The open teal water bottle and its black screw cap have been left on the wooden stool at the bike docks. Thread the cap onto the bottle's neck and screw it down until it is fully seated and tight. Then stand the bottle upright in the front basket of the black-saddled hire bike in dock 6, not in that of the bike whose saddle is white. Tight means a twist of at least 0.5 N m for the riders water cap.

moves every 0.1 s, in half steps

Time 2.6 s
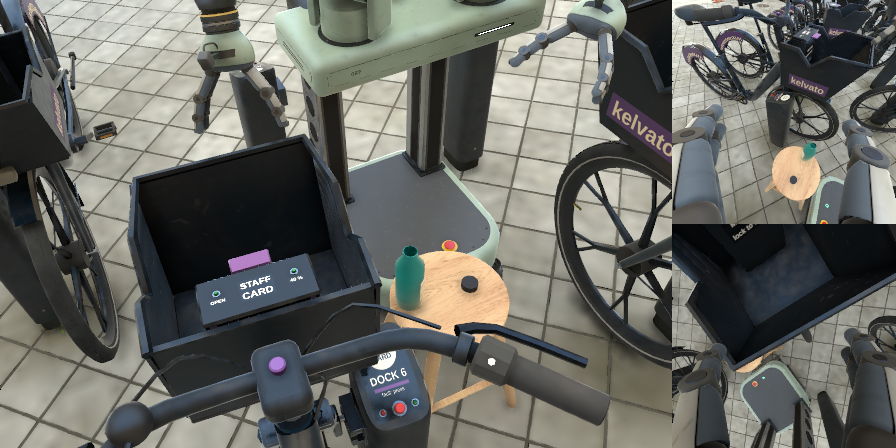C547 R450651449505593465402512518126t500425646i512574647m488574647e459604490 L582642454437549439430499571126t500575645i512426647m488426647e610618514

R502498500t500501500i500499500m500499500 Lt500499500i500501500m500501500
R506496498502496502500t500512500i500488500m500488500 L500502498t500488500i500512500m500512500
R516492499502490504500 L498506496500502500500t500488500i500512500m500512500
R536488497505478510500t500510499i500490499m500490499 L497514490500504500500t500490500i500511500m500511500
R558482497509466517500t500507499i500490499m500490499 L493524485500506500500t500493500i500510500m500510500
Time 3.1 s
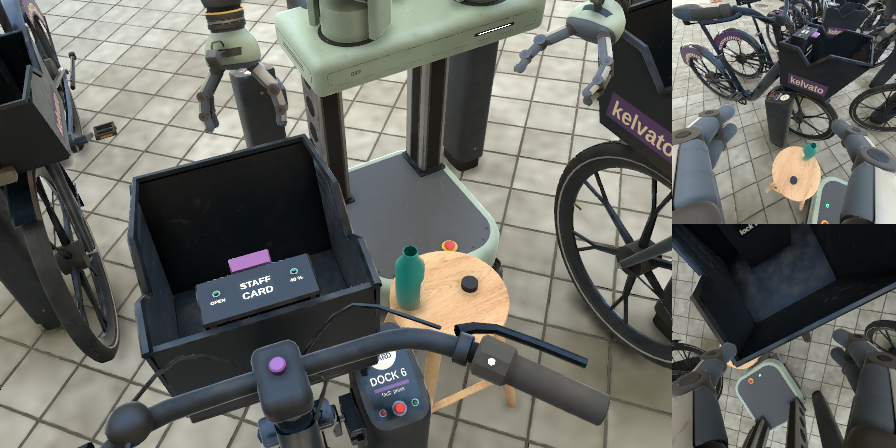C547 R454649449504594466401508510105t500438646i512560647m488560647e461603489 L581644453437549440431499572106t500562646i512440647m488440647e610619513

R583480495512452521500t500506500i500489500m500489500 L490536477502508502500t500494500i500504500m500504500
R601480494516440525500t500506500i500488500m500488500 L486546471502510502500t500494500i500504500m500504500
R615484495518432528500t500506500i500488500m500488500 L485556465502512502500t500503500
R621490496518428528500t500507500i500488500m500488500 L481564458500516502500t500493501i500511500m500511500
R621500498516428523500t500508500i500495500m500495500 L481570456500516502500t500498500i500502500m500502500
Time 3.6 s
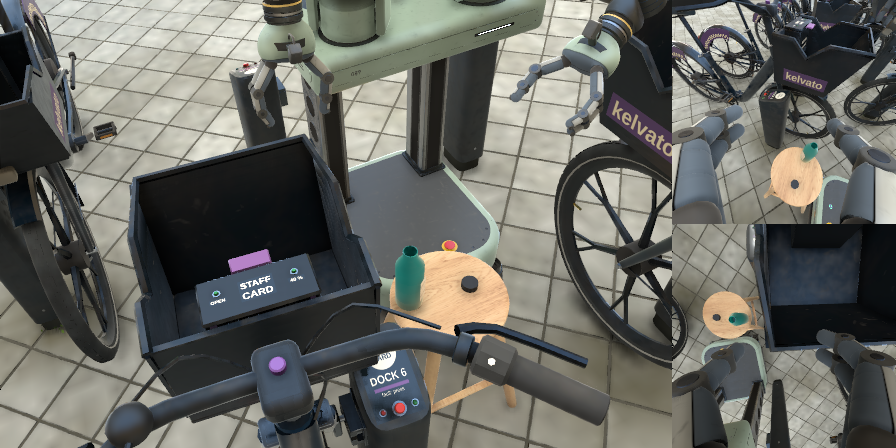C547 R476646448498598478407490464077t500448646i512542647m488542647e480599483 L578655447431549447438497578089t500555647i512449647m488449647e611627504

R618510500516428521500t500509500i500495500m500495500 L480574454500516504500t500492500i500505500m500505500
R616522501516426519500t500509500i500496500m500496500 L478574454500516504500t500501499i500496500m500496500
R616532503519426518500t500504500i500499500m500499500 L478574454500516504500
R614544507517424515500t500505500i500493500m500493500 L478574454500516504500
R612552509517424513500t500504500i500499500m500499500 L478574454500516504500
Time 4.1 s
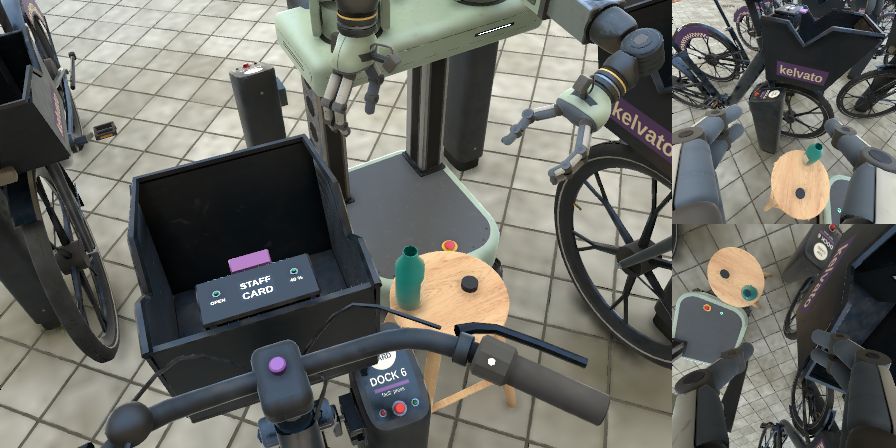C547 R499652449493599488438486423064t500457646i512538647m488538647e502602479 L573670438424546455447496585092t500555646i512446647m488446647e611641489

R607562511515424511500t500509499i500494499m500494499 L477574456500516504500
R605572511517424509500t500502500i500502500m500502500 L477574456500516504500
R599582512515424507500i500502500m500502500 L475574456498516506500
R595590514516424505500 L475574458498516506500
R591596517514426501500 L475576460497516508500
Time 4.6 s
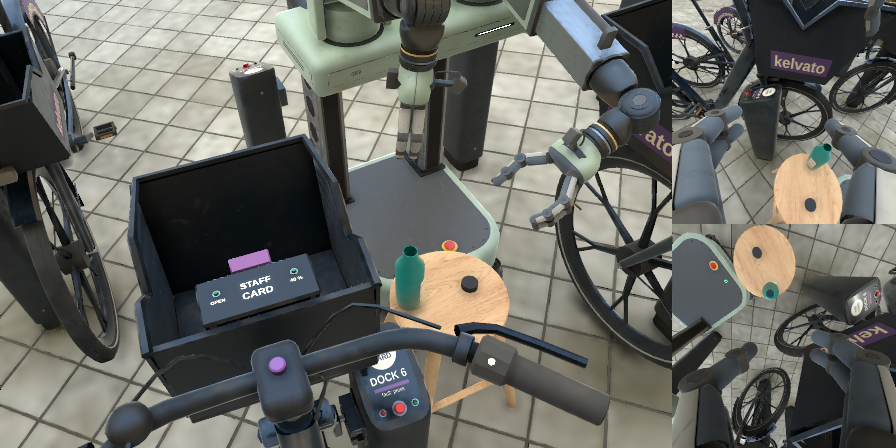C547 R523670452490599495497495400059t500461646i512538646m488538646e520614478 L567688427416542465459495591092t500555646i512446647m488446647e611656474

R587602519514426499500 L475576462497516508500
R581606521512428497500 L473576464497516508500
R577608520510428497500 L471576468495516508500
R572610522510430495500 L468578475495516508500
R570612524508430495500 L465578481495518508500
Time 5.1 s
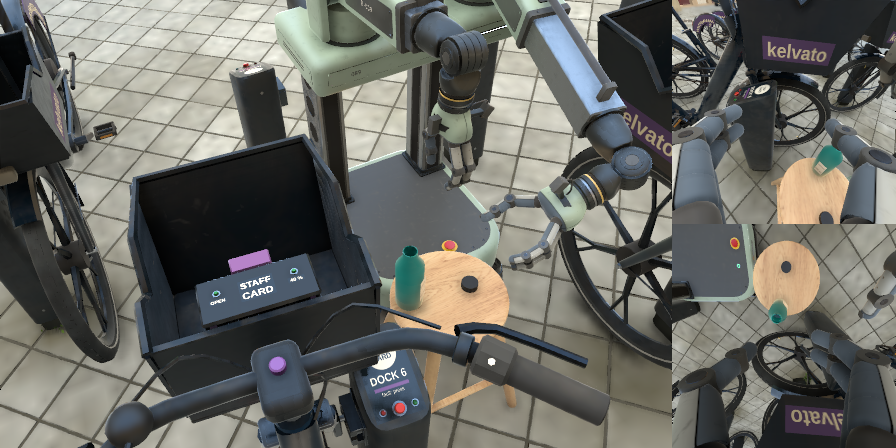C547 R540694456493600500549503413060t500461646i512538646m488538646e533632479 L561705421410536475471495596092t500555646i512446647m488446647e610674460

R566614523506432495500 L464576493495518508500
R566616525504432494500 L464572503493518509500
R564616527505432492500 L465566515493516509500
R564616529505432492500 L464558523493514509500
R560608529503436492500 L468548527495512508500
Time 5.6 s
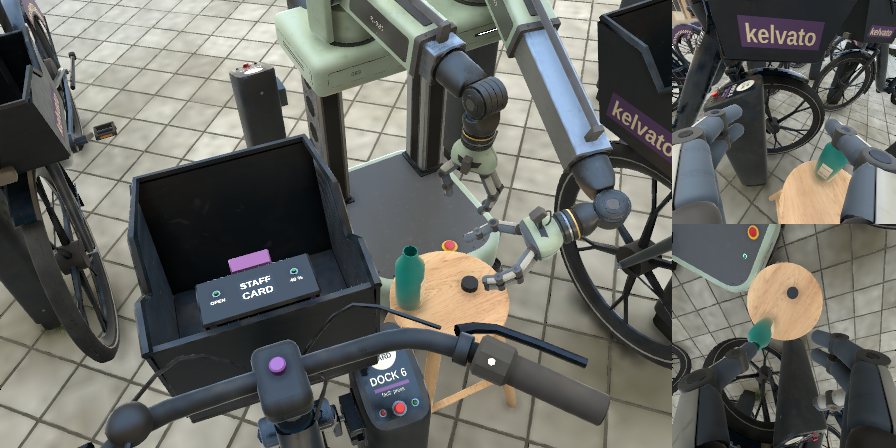C547 R554719462497600501586503448060t500461646i512538646m488538646e542651482 L553720423405529485484498599092t500555646i512446647m488446647e606691454

R554596526500444494500 L474538528496508506500
R542574521498456494500 L482524523498506504500
R531552517498468496500 L488516519498504504500
R517530509500480498500 L493506511
hold
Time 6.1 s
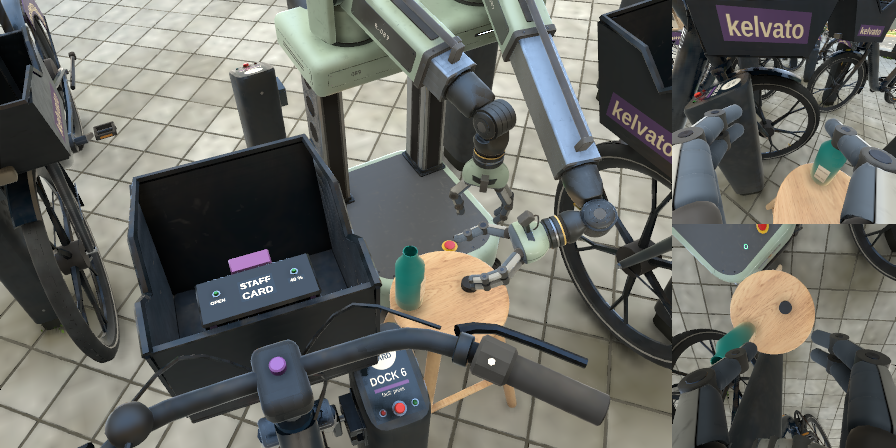C547 R562733466499600500597501474060t500461646i512538646m488538646e548664485 L549725427404526488487500599092t500555646i512446647m488446647e603698457

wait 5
R500496500
hold
hold
hold
R500500500
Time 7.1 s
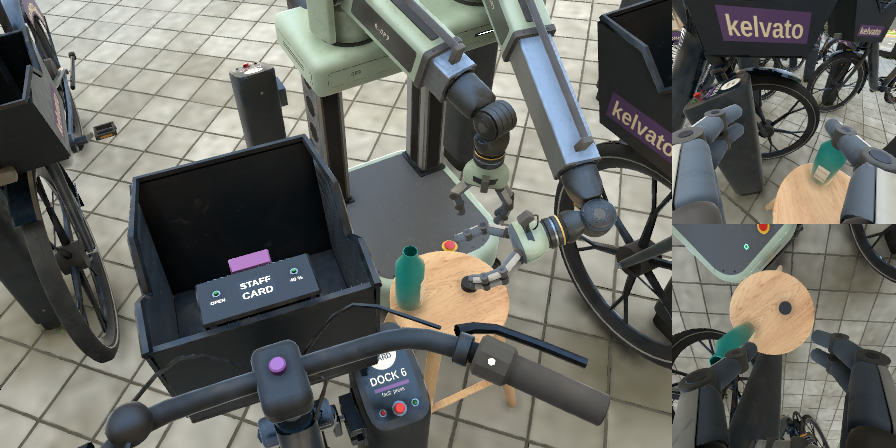C547 R562733466499600500597501475060t500461646i512538646m488538646e548664485 L549725427404526488487500599092t500555646i512446647m488446647e603698457

R500506500e498506502 L500504502e500508500
R500516500e498518502 L500514502e500516500
R500528500e498530502 L500528500e500530498
R500540500e498542502 L500542500e500544498
R500552500e498554502 L500554500e500554498
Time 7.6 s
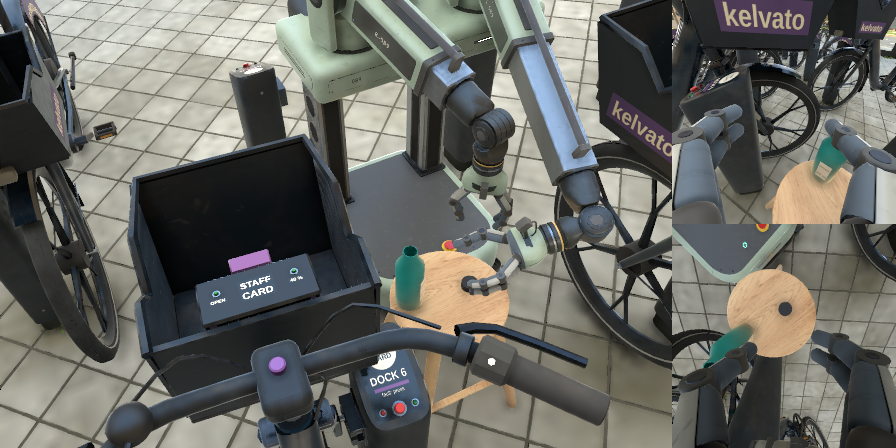C547 R562739466499600500597501474060t500461646i512538646m488538646e548669485 L549730427404526488487500599092t500555646i512446647m488446647e603702457

R500564500e500562502 L500564500e500564498
R500558500e500556502 L500556500e500558498
R500550502e498550502 L500548500e500550498
R500548502e498550502 L500548500e500550498
R500550502e498552502 L500550500e500552498
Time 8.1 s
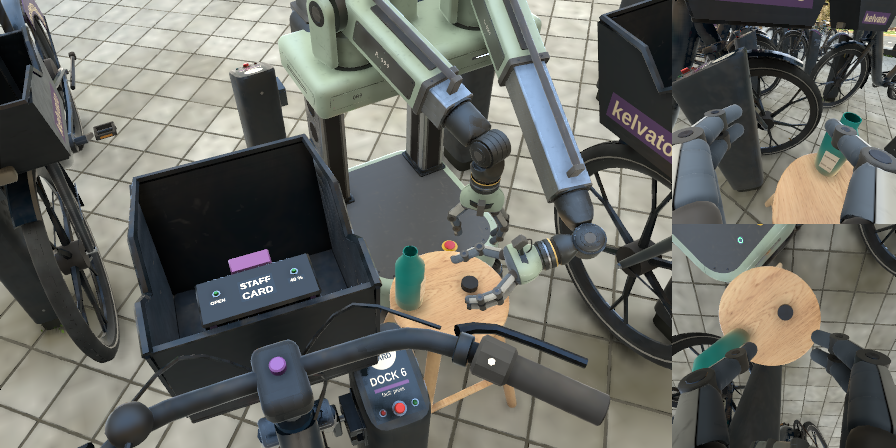C547 R562751466499600500597501474060t500461646i512538646m488538646e548681485 L549742427404526488487500599092t500555646i512446647m488446647e603714457

R500556500e500556500 L500556500e500558498
R500554500e500556500 L500556500e500558498
R500554500e498556500 L500556500e500558498
R500556500e498556500 L500556500e500558498
R500554500e498556500 L500554502e500556500
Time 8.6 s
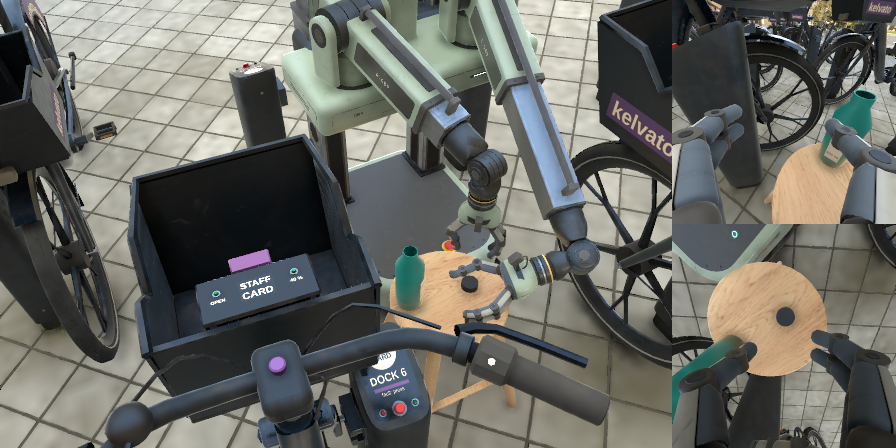C547 R562762466499600500597501475060t500461646i512538646m488538646e548693485 L549754427404526488487500599092t500555646i512446647m488446647e603727457

R500556500e500556500 L500554502e500556500
R500554500e498556502 L500554500e500556498
R500556500e500556500 L500556500e500558498
R500556500e500556502 L500556500e500558498
R500552500e498554502 L500554500e500556498
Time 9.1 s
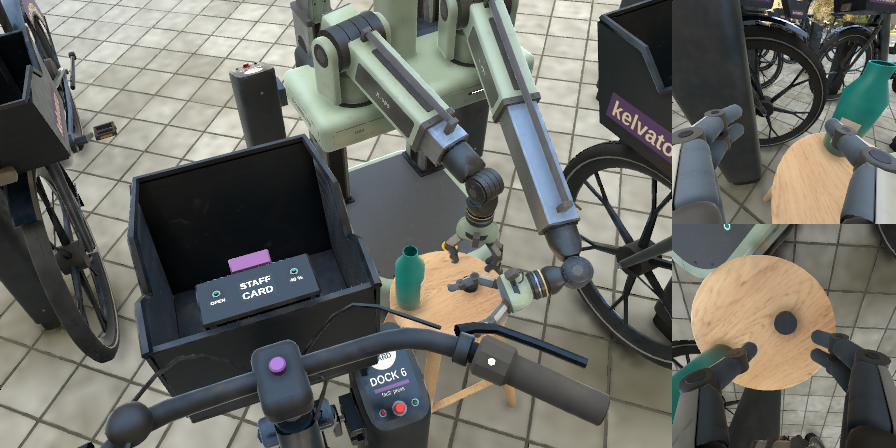C547 R562776466499600500597501474060t500461646i512538646m488538646e548706485 L549767427404526488487500599092t500555646i512446647m488446647e603739457

R500548500e498550502 L500548500e500550498
R500540500e498542502 L500540500e500544498
R500528500e498532502 L500526500e500530500
L500514500
hold
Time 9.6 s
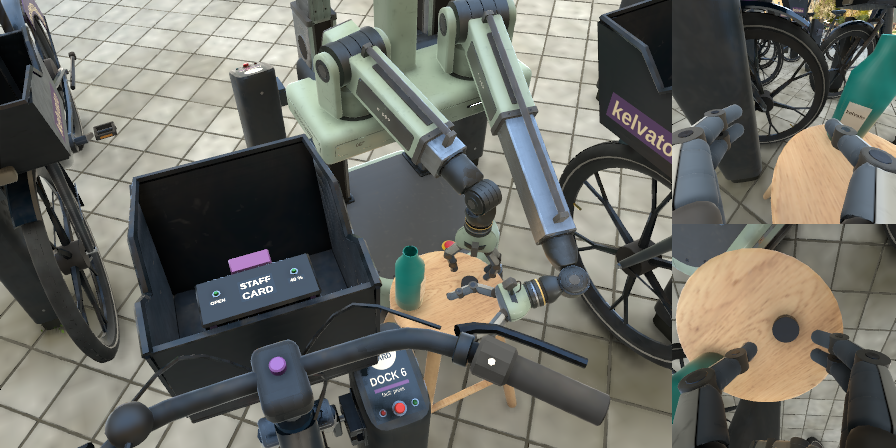C547 R562783466499600500597501474060t500461646i512538646m488538646e548714485 L549774427404526488487500599092t500555646i512446647m488446647e603748457

hold
R502510500
R502522500t500504500i500496500m500496500
R502542500t500507499i500495500m500495500
R502556500t500504500
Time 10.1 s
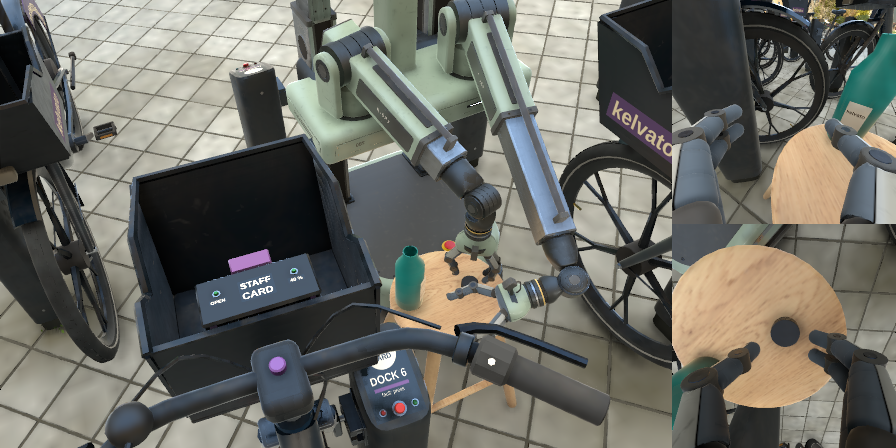C547 R562787466499600500597501475052t500466645i512534646m488534646e549717484 L549774427404526488487500599092t500555646i512446647m488446647e603748457

R502562500t500505499i500496499m500496499
R502558500t500512498i500490499m500490499
R502542500t500504500i500496500m500496500
R500526500t500503501i500496501m500496501
R500512500t500497501i500502501m500497501
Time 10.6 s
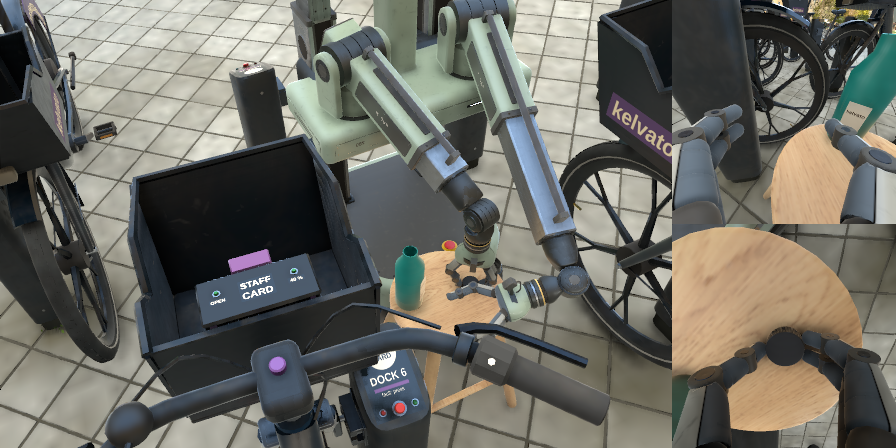C547 R563797466500600500597500475038t500472645i512527646m488527646e550725484 L549774427404526488487500599092t500555646i512446647m488446647e603748457

Rm500496501
R498508502500500500500
Rm500496500
Rm500496500
hold
hold
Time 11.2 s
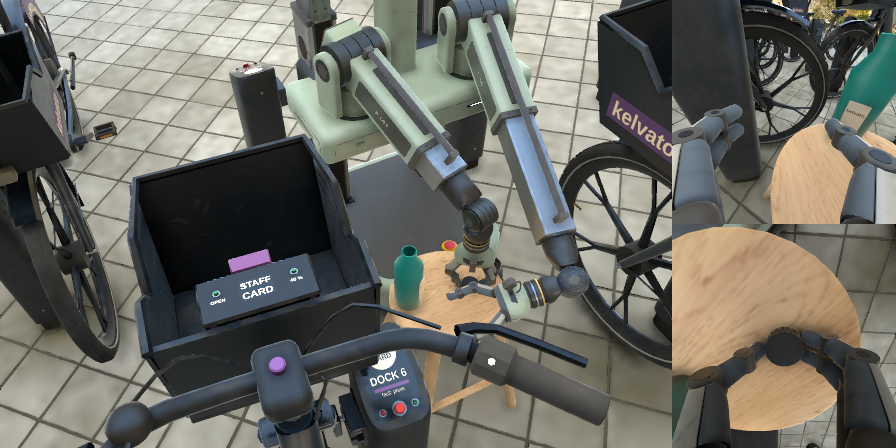C547 R563797466500600499597499475038t500471645i512527646m488525646e549725484 L549774427404526488487500599092t500555646i512446647m488446647e603748457

R500500502t500503500i500498500m500498500
R500496502t500514497i500490498m500490498
R500494502t500523492i500482495m500483495
R500494500t500524490i500481494m500480493
Rt500525490i500480494m500479493
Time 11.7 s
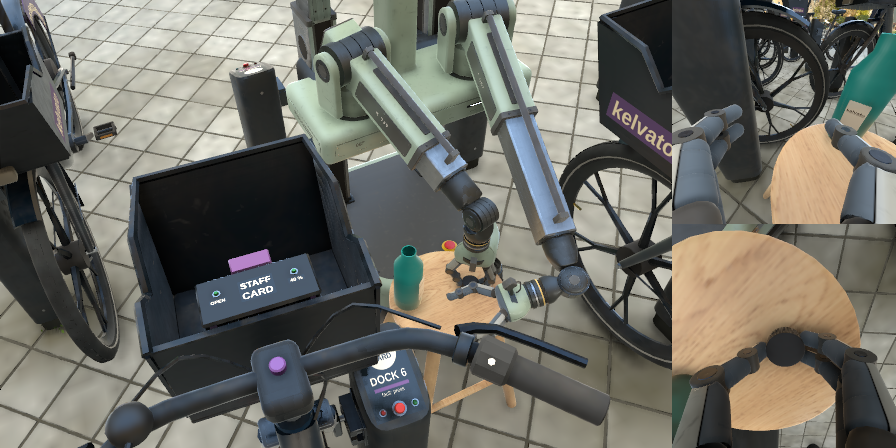C547 R563796466500600500597500475031t500476644i512525646m488523646e549725484 L549774427404526488487500599092t500555646i512446647m488446647e603748457

hold
hold
R500494500500498500500
R498486498500496500500
R494472496500486502500
R491460491500474504500
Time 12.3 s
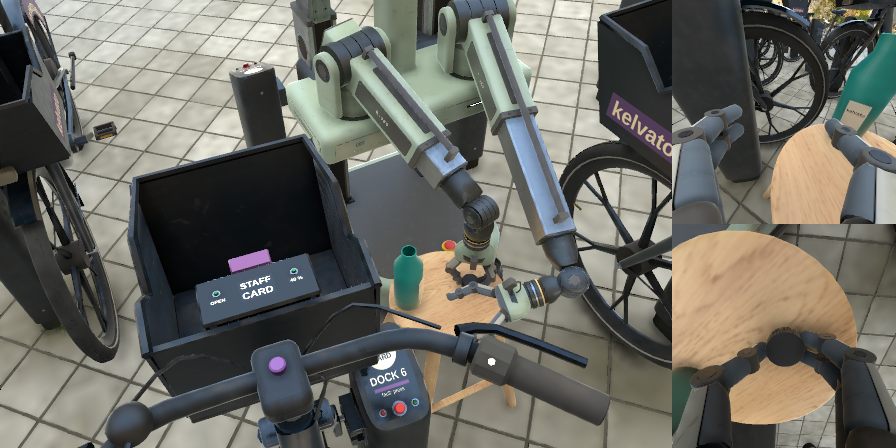C547 R562794465499600500598501479031t500476644i512525646m488523646e549723484 L549774427404526488487500599092t500555646i512446647m488446647e603748457

R485446485500458504500
R480436480502444506500
R474430476501434508500
R474428476503428508500
R474426474503426508500
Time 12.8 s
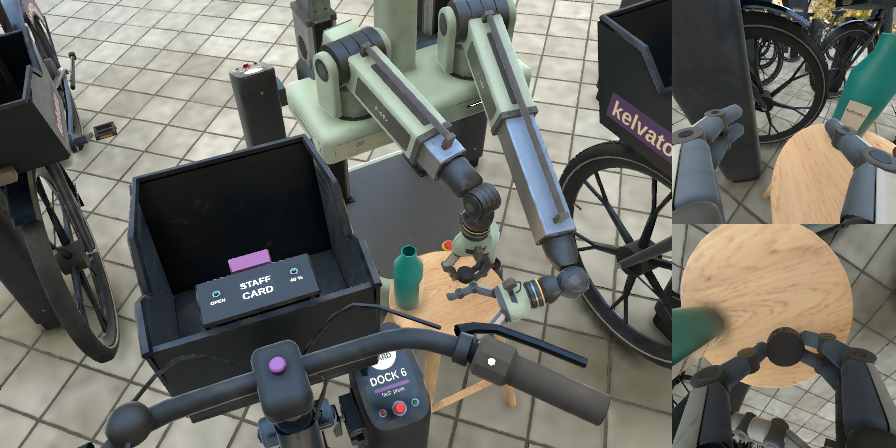C547 R557780461495600500597505523031t500476644i512525646m488523646e547713481 L549774427404526488487500599092t500555646i512446647m488446647e603748457

R472426474505424508500
R472426474505424510500
R472428474507424511500
R472428474507426511500
R472428474507426509500
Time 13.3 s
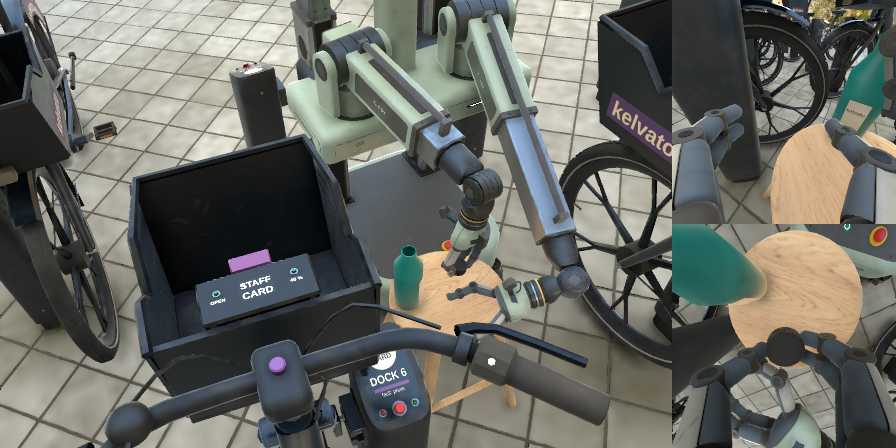C547 R551764455488599500569509572031t500476644i512525646m488523646e546701477 L549774427404526488487500599092t500555646i512446647m488446647e603748457

R474426474509426509500
R474426474511424509500
R474426474511424509500
R474430474511426509500
R474436476511434509500
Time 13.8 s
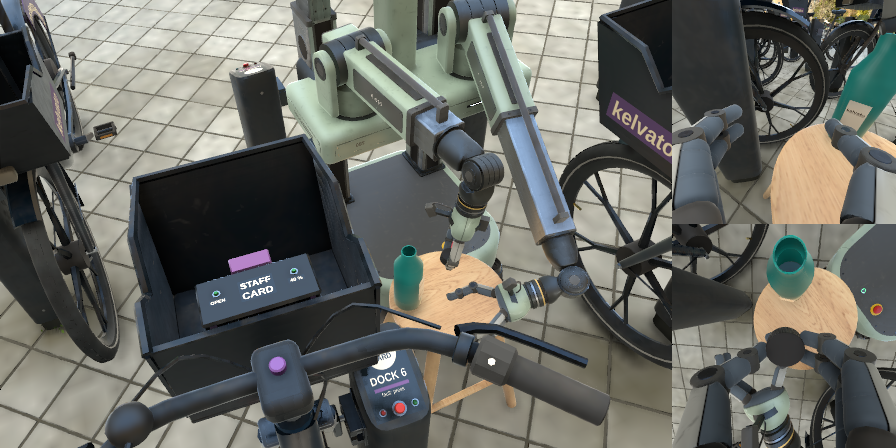C547 R545748449483598499520505598031t500476644i512525646m488523646e544689472 L549774427404526488487500599092t500555646i512446647m488446647e603748457

R478444480509444509500
R483458485507458507500
R491470491506470504500 L500498502
R496484496504484502500 L499500510
L498500520
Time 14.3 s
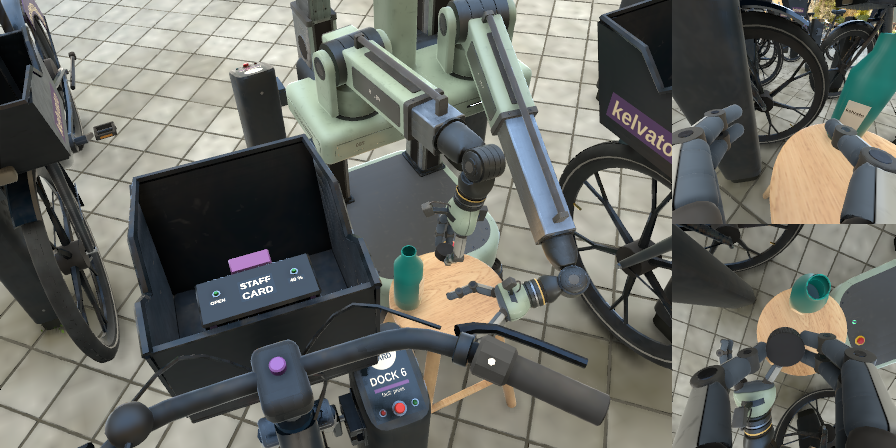C547 R542741447479598499494500600031t500476644i512525646m488523646e543682469 L549775428404526488487500599092t500555646i512446647m488446647e603748457

L495502540500498500500
L493502560500494500500
L487504581500492500500
L484504595500490500500
L478504603500490500500
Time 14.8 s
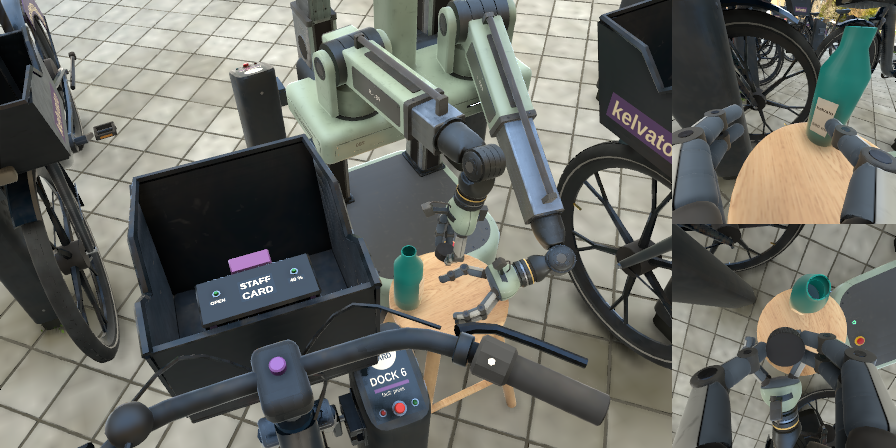C547 R542741447479598499494500600031t500476644i512525646m488523646e543682469 L547776443405526483482500598092t500555646i512446647m488446647e601748472

L474504604500490500500
L472504594500492500500
L474504578500494500500
L479502557500496500500
L485502537500496500500
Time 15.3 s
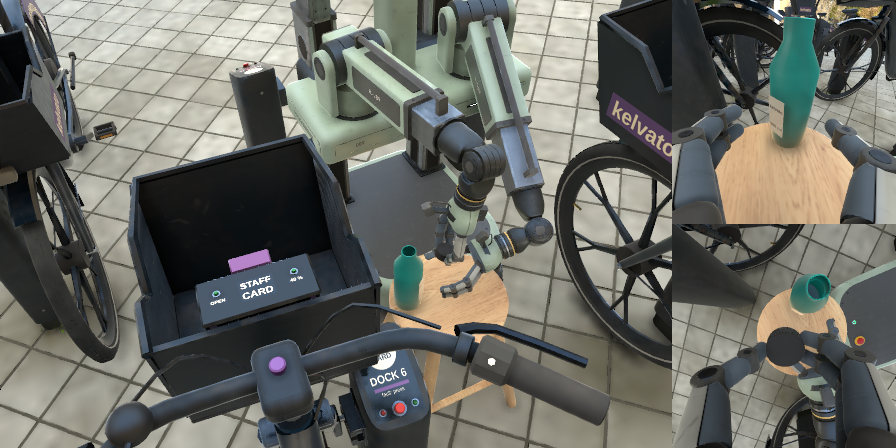C547 R542741447479598499494500600031t500476644i512525646m488523646e543682469 L542777460406526477477500597092t500555646i512446647m488446647e595747494

L492500519
hold
hold
hold
L490502497
L476506496t500493500i500504500m500504500
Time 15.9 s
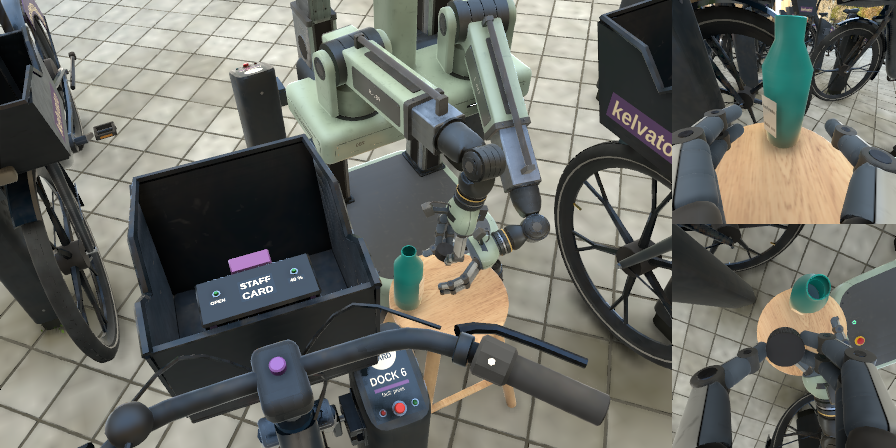C547 R542741447479598499494500600031t500476644i512525646m488523646e543682469 L541777462406526477476500597092t500555646i512446647m488446647e594747496

L455512490
L439516485
Rt500523491i500479493m500478492 L433516485t500499500i500504500m500504500
L437516485t500494500i500504500m500504500
L455512490t500499500i500504500m500504500
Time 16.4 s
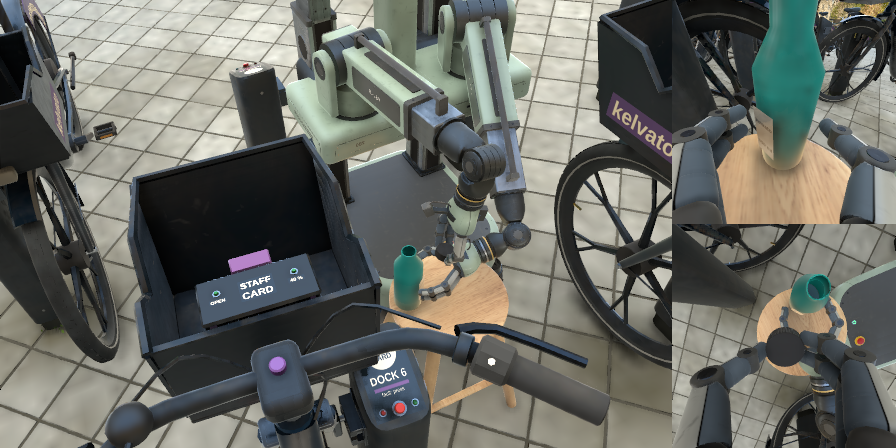C547 R542741447479598499494500600031t500475644i512524646m488523646e543682469 L529780459406526477476500597079t500548646i512452647m488452647e584750494

L470508494t500499500i500504500m500504500
Lt500499500i500504500m500504500
Li500504500m500504500
L500498500t500497500
Lt500497500i500505500m500505500
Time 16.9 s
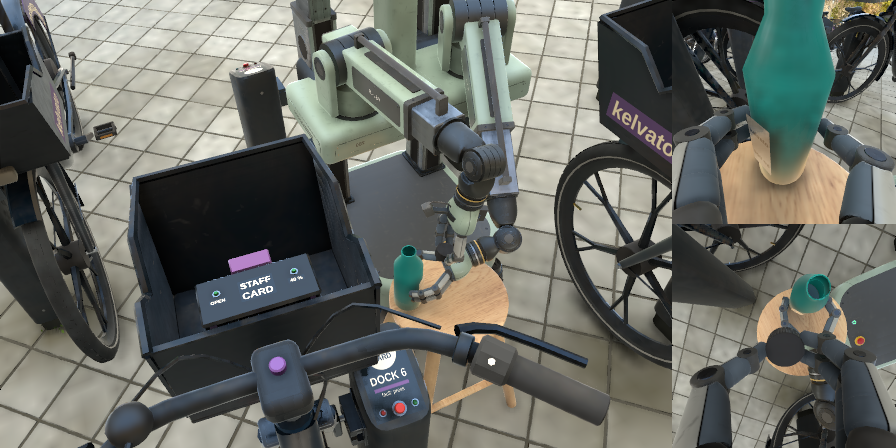C547 R542741447479598499494500600031t500475644i512524646m488523646e543682469 L525781458406526477476500597071t500545646i512457647m488457647e581751493

Lt500496500i500505500m500505500
Lt500496500i500505500m500505500
Lt500496500i500505500m500505500
Lt500500499i500505500m500500499
Lt500494499i500504499m500504499
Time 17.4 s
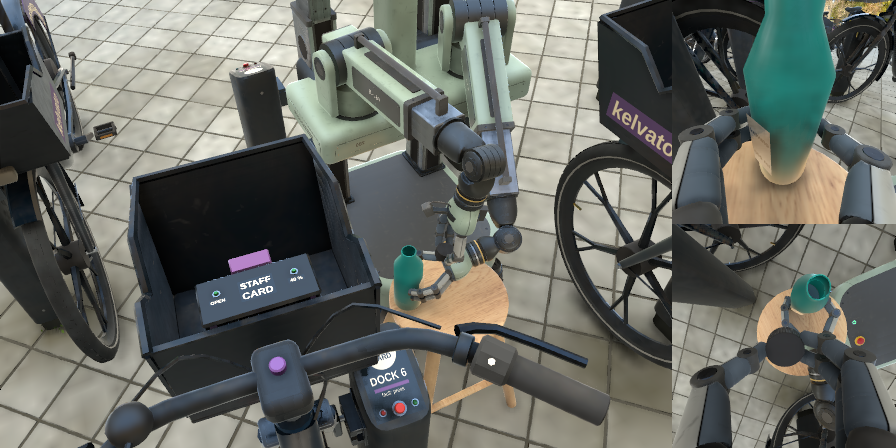C547 R542741447479598499494500600031t500475644i512524646m488523646e543682469 L525781458406526477476500597064t500542645i512462647m488461647e581751493

Lt500483497i500511498m500512498
Lt500473494i500519496m500520496
Lt500471493i500521495m500521496
Lt500471493i500523495m500523496
hold
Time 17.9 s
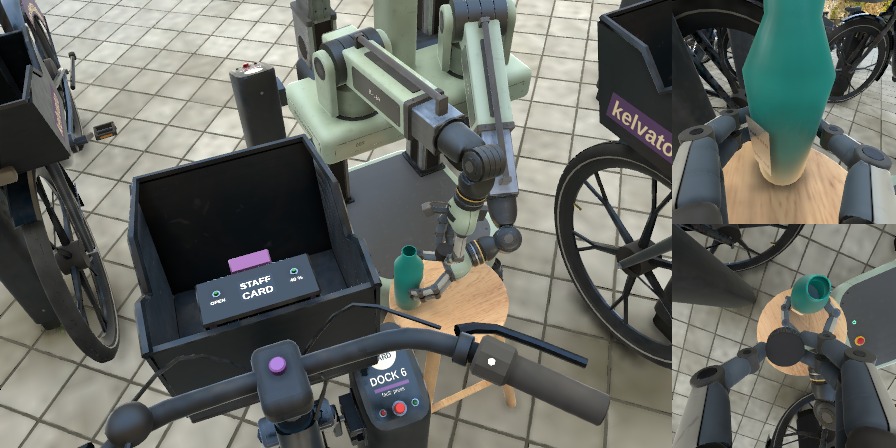C547 R542741447479598499494500600031t500475644i512524646m488523646e543682469 L525781458406526477476500597060t500540645i512463646m488463646e581751493

hold
L500496500m500523495
L502494498
L507490491
L516488481
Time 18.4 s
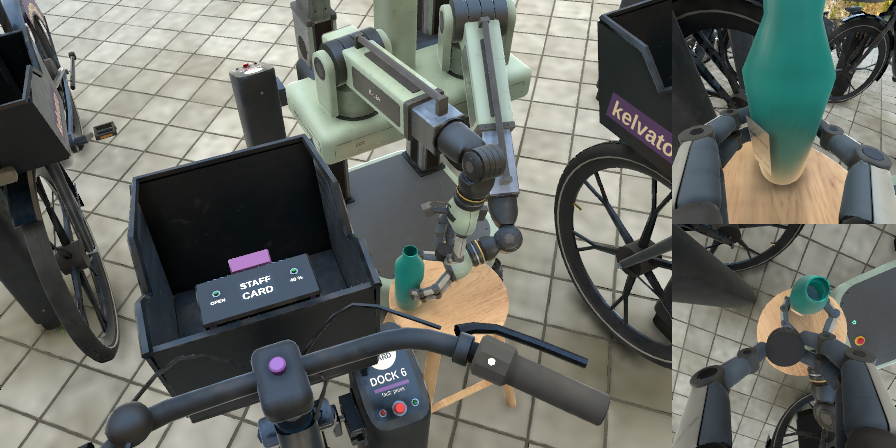C547 R542741447479598499494500600031t500475644i512524646m488523646e543682469 L526781457406526477476500597060t500540645i512463646m488463646e581751492

L525490468
L531492458500498500500
L532496454
L532498456
L525502466
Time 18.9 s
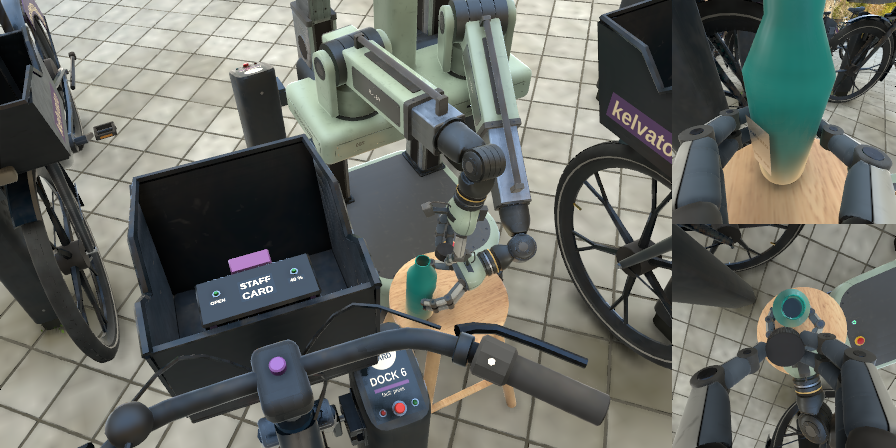C547 R542741447479598499494500600031t500475644i512524646m488523646e543682469 L532780448406526476475500597060t500540645i512463646m488463646e586750485

L518506477
L509506489
L504504496500498500500
L500502500
hold
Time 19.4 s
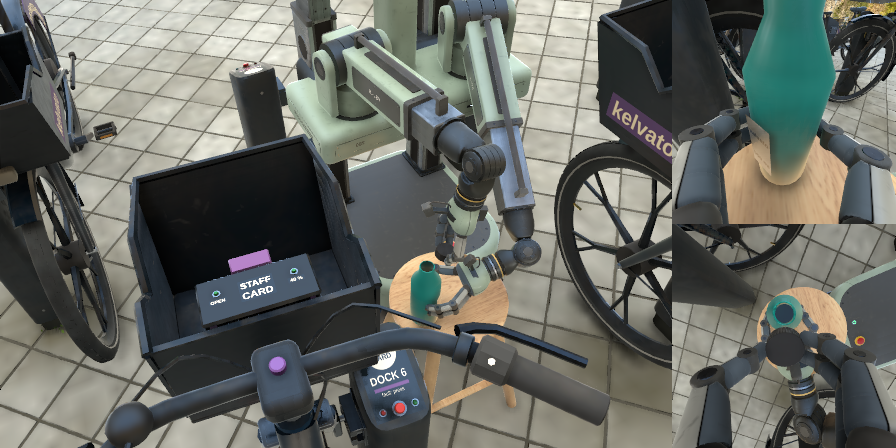C547 R542741447479598499494500600031t500475644i512524646m488523646e543682469 L533781446407526475475500597060t500540645i512463646m488463646e588752482

hold
R496502500
R490508501
R482516501
R474522502
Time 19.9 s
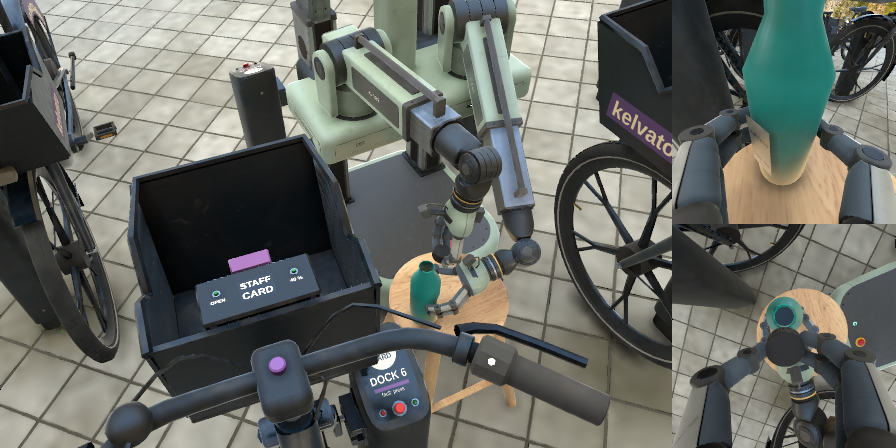C547 R541743447479598499494500600031t500475644i512524646m488523646e542683469 L533781446407526475475500597060t500540645i512463646m488463646e588752483

R472526500
R472528500
R476524500
R478520500
R482512499
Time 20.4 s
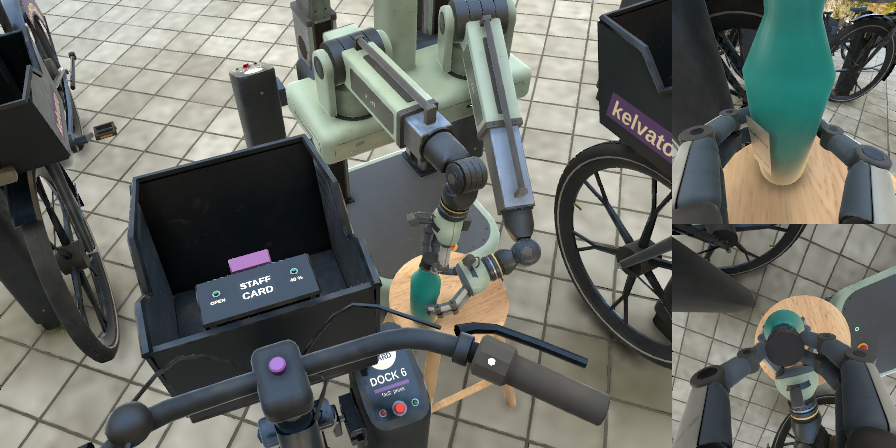C547 R535748447479598499494500600031t500475644i512524646m488523646e537688470 L533781446407526475475500597060t500540645i512463646m488463646e588752483

R486506499
R490502499
R490500499
R494504500500500498500
R496506500500500494500
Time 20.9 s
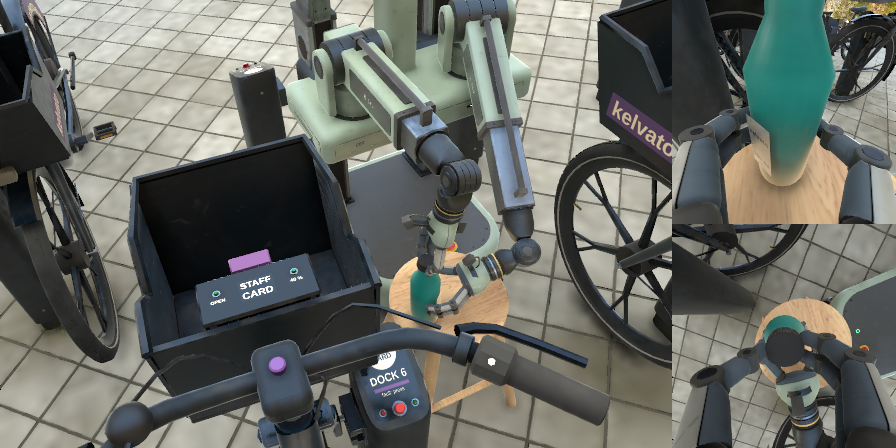C547 R533750446480598499494500600031t500475644i512524646m488523646e535689470 L533781446407526475475500597060t500540645i512463646m488463646e588752483

R496510500501500486500
R496512500502500476500
R496514500502500470500
R498512500500500472500
R500508500500500480500
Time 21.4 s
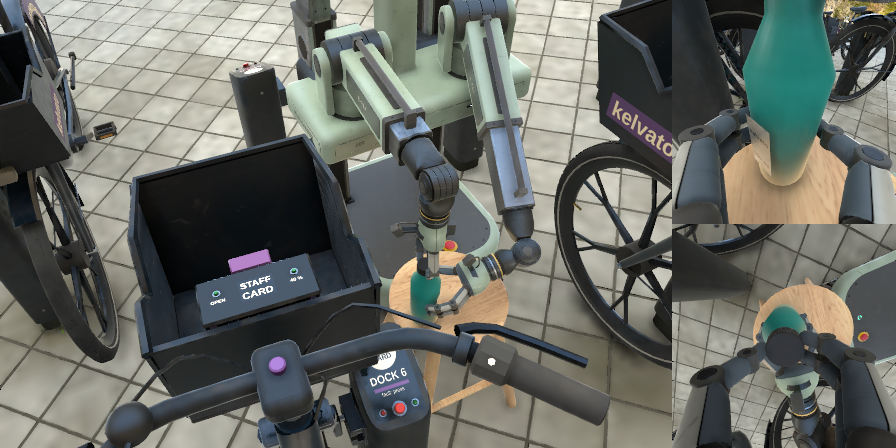C547 R533752446497600500494500600031t500475644i512524646m488522646e527690470 L533781446407526475475500597060t500540645i512463646m488463646e588752483

hold
hold
hold
R500502500500522500500
R500502500500546500500
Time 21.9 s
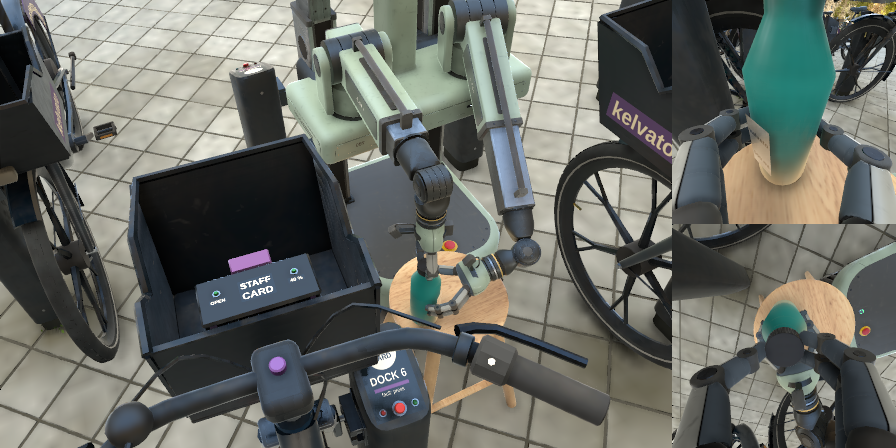C547 R533753446500600500500500600031t500475644i512524646m488522646e525690470 L533781446407526475475500597060t500540645i512463646m488463646e588752482

R500502500500582500500
R500502500500608500500
R500502500500626500500
R500502500500632500500
R500502500500634502500
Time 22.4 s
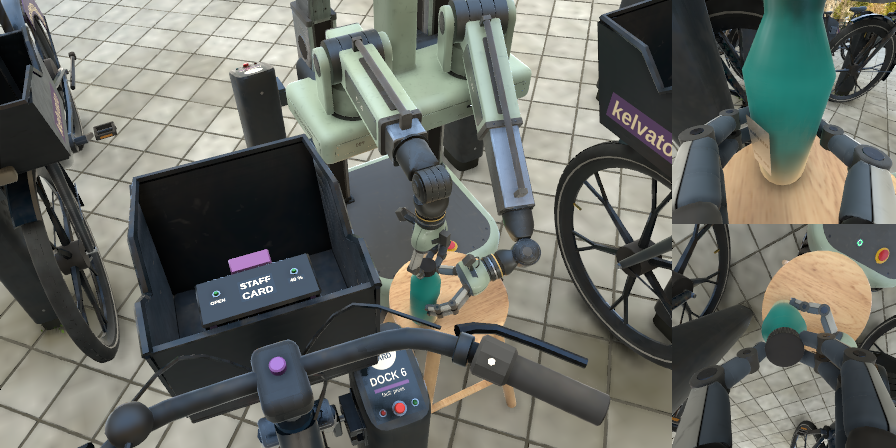C547 R533753446500600500573500569031t500475644i512524646m488522646e525690470 L533781446407526476475500597060t500540645i512463646m488463646e588752482

R502502500500634502500
R502502500500632502500
R502502500500632500500
R500502500500632500500
R500502500500634500500
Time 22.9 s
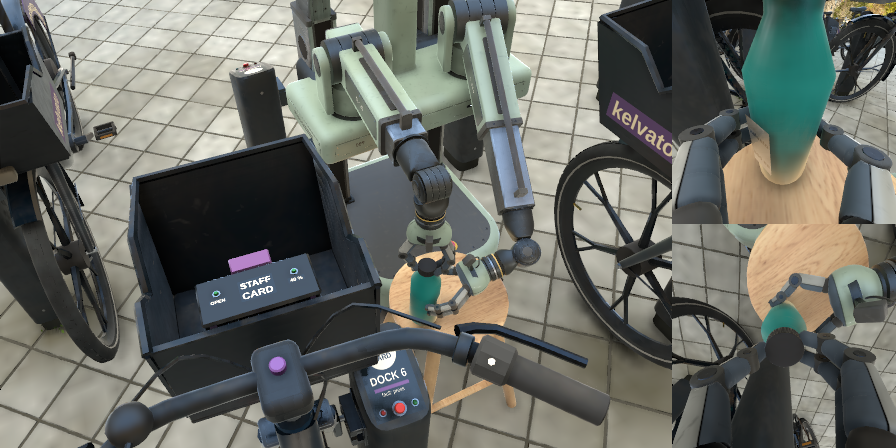C547 R532753446500600500598500478031t500475644i512524646m488522646e525690470 L533781446407526476475500597060t500540645i512463646m488463646e588752482

R500502500500634500500
R500502500500634500500
R500502500500634500500
R500502500500634502500
R502502500500634502500
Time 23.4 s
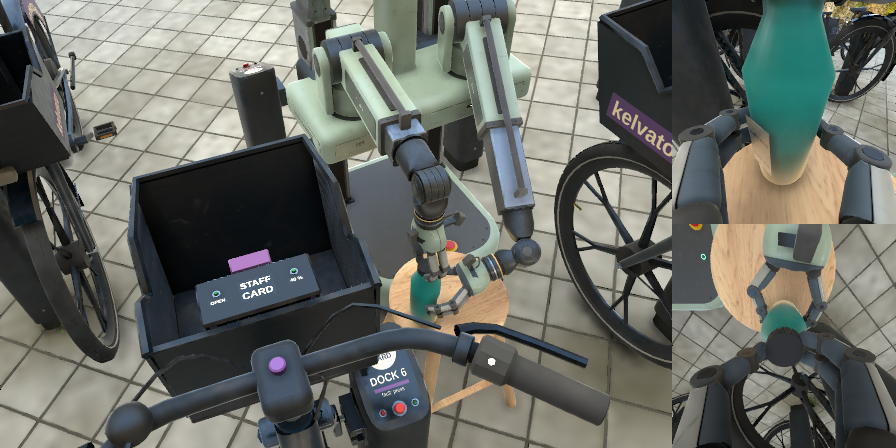C547 R532753446500600500535500406031t500475645i512524646m488522646e524691470 L533781446407526476475500597060t500540645i512463646m488463646e588752482

R502502500500632500500
R502502500500632500500
R500502500500634500500
R502502500500634500500
R502502500500634500500
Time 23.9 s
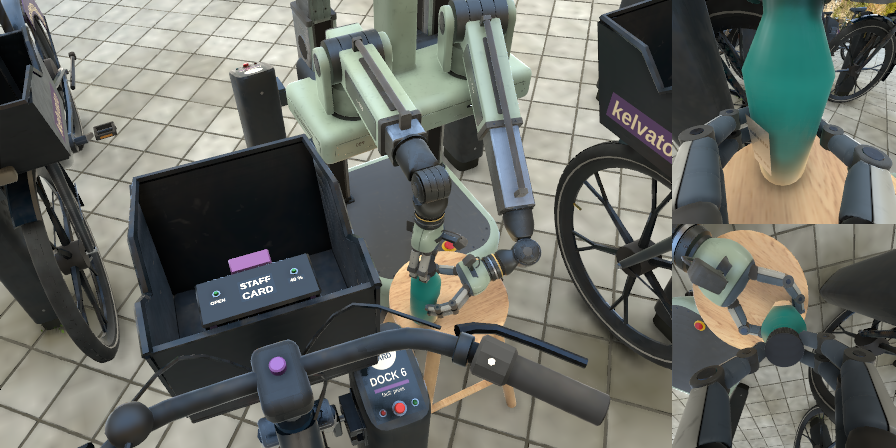C547 R532753447500600500442500419031t500475645i512524646m488522646e525691470 L533781446407526476475500597060t500540645i512463646m488463646e588752482

R502502500500634500500
R502502500500632502500
R502502500500620502500
R502500498500604500500
R502500498500584500500
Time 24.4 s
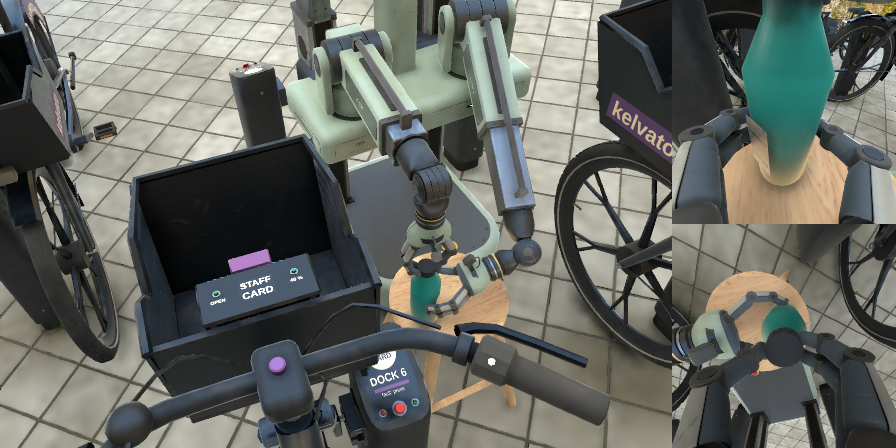C547 R532753447500600500400500492031t500475645i512523646m488522646e525691470 L533781447406526477476500597060t500539645i512463647m488463647e588752482

R500500498500566500500
R500500500500548500500
R500500500500534500500
R500500500500522500500
hold
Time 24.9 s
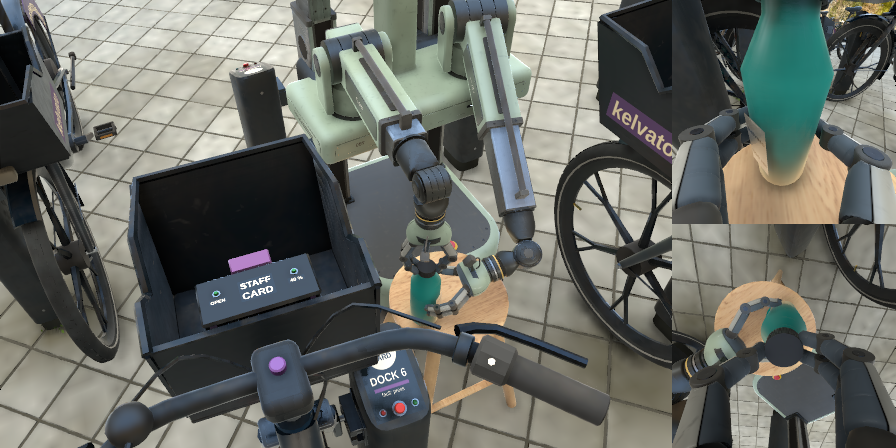C547 R532753447500600500402500518031t500474645i512523646m488522646e525691470 L533781447406526478477500597060t500539645i512462647m488462647e588752481

hold
hold
Rt500513497i500490497m500489497
Rt500501500i500499500m500499500
Rt500498500i500502500m500502500
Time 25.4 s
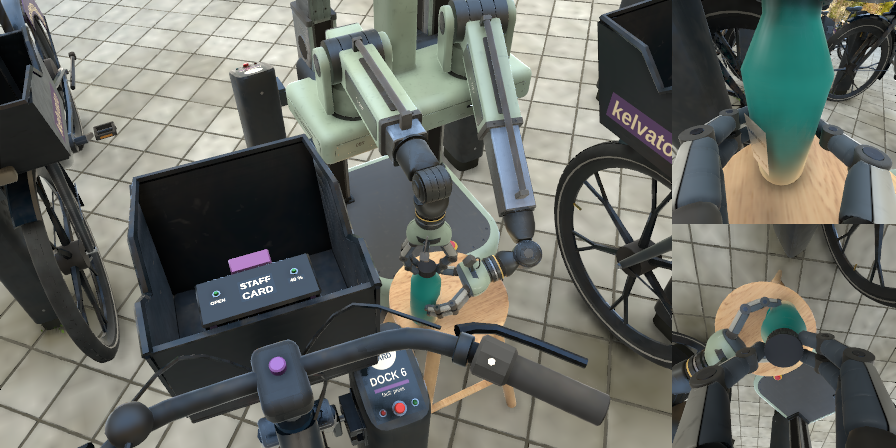C547 R532753446500600500402500519034t500472645i512523646m488524646e525691470 L533781446406526477477500597060t500539645i512462647m488462647e588752481

Rt500497499i500505500m500504500
Rt500497499
R502500500
Rt500499500
Ri500502500m500503500
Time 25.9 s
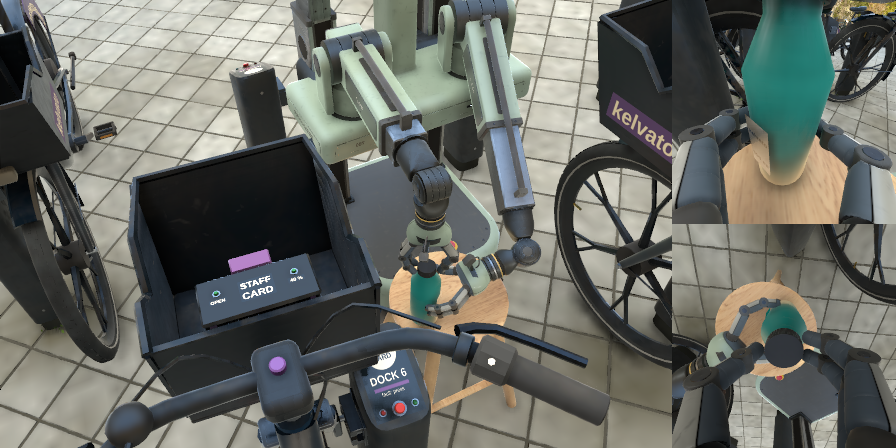C547 R533753447500600500402500521042t500469645i512528646m488527646e525691470 L533781446407526475475500597060t500539645i512463647m488463647e588752482

R500498500500492498500t500496501i500507501m500508500 Lt500486498i500512498m500512498
R500498500500476494500t500495501 Lt500499500i500500501m500500501
R498500500499452488500 Lt500502500i500498500m500498500
R498500500495428482500 Lt500503500i500496500m500496500
R496500500494410477500 L502500500t500509500i500489499m500490499
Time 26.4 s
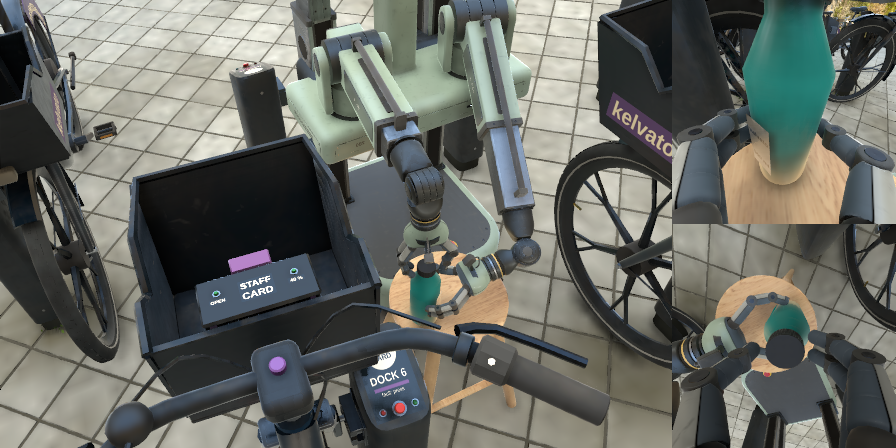C547 R532754447508600500401508491053t500464645i512534647m488534646e522691470 L533781446407526475474500597067t500543645i512460647m488459647e588752483

R496500500490400475500 L504498500t500516500i500485500m500485500
R496500498486398475500 L516494503t500512500m500488500
R498500498482398474500 L529488508t500505500
R498500500478398474500 L549482512
R496500500474400474500 L567474517
